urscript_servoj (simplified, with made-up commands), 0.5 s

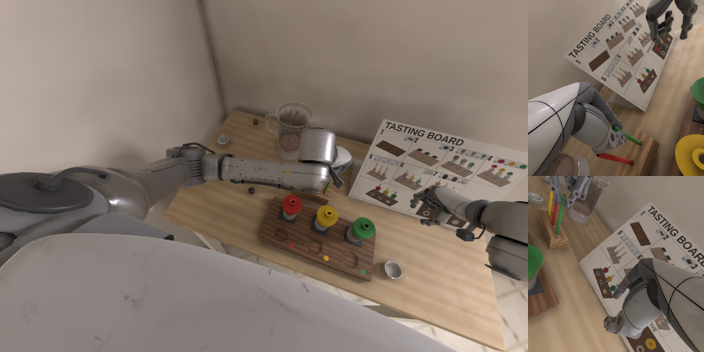R joints 39 84 -81 124 21 -27 59, 503 -333 133, 0 0 -100, 87 50 0, 21, tips 14 25 134, 17 76 136, 7 47 80, -11 43 71. L joints 40 23 -64 117 19 -81 49, 521 -60 155, 0 0 -100, -80 59 0, 0, tips 16 -38 134, 18 -58 136, 7 -47 79, -11 -43 70. Torso joints 924. Base. Head 21 58. Camera 119 22 727, 49 19 -85, 35 -94 0
right: servoj([0.6757, 1.4675, -1.4206, 2.1711, 0.3611, -0.4782, 1.0372])
right: rq_move(203)
right: set_thumb([0.014, 0.025, 0.134])
right: set_index([0.017, 0.076, 0.136])
right: set_middle([0.007, 0.047, 0.080])
right: set_ring([-0.011, 0.043, 0.071])
left: servoj([0.6918, 0.3947, -1.1187, 2.0415, 0.3361, -1.4063, 0.8466])
left: rq_move(255)
left: set_thumb([0.016, -0.038, 0.134])
left: set_index([0.018, -0.058, 0.136])
left: set_middle([0.007, -0.047, 0.079])
left: set_ring([-0.011, -0.043, 0.070])
set_torso([0.924])
set_base([0.000, 0.000, 0.0000])
set_head([0.3608, 1.0174])

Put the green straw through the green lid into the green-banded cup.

right: rq_move(204)
right: set_thumb([0.015, 0.025, 0.134])
right: set_ring([-0.011, 0.044, 0.071])
left: servoj([0.7333, 0.4007, -1.0978, 2.0861, 0.3804, -1.4616, 0.8640])
left: set_thumb([0.018, -0.047, 0.132])
left: set_index([0.019, -0.049, 0.133])
left: set_middle([0.007, -0.047, 0.073])
left: set_ring([-0.011, -0.043, 0.064])
set_head([0.3588, 1.0148])
